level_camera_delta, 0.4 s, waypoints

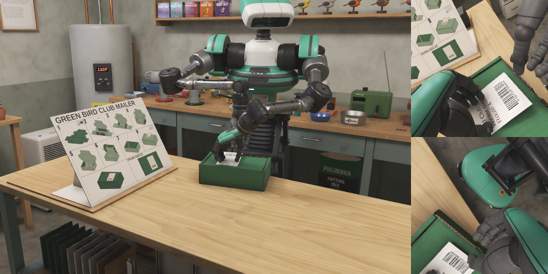R 113 410 1331, -12 76 -64, 14 66 74, 21, tips 16 29 124, 21 65 125, 4 65 125, -12 66 122, -28 67 109. L 89 431 1232, 5 99 15, 93 2 -38, 37, tips 15 -21 124, 21 -73 125, 4 -72 125, -13 -73 121, -27 -75 109. Base. Camera 522, 0 28 96, 100 0 0

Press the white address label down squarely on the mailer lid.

R504498515500500500501t500500500i500501500m500499501r500500500l500500500 L501506500500500498503t500501500i500500500m499494503r500500500l500500500 B500500500
